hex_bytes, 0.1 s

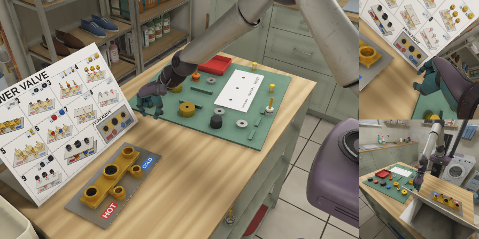R -99 656 810, -1 100 -3, -93 0 36, 13, tips 15 27 124, 15 67 126, 7 43 74, -10 40 66, -21 39 59. Base. Camera 1577, 0 64 77, 100 0 0

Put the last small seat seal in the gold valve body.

71A8018228077E8800CD180080080080080080080080080080180080E800800800800800800
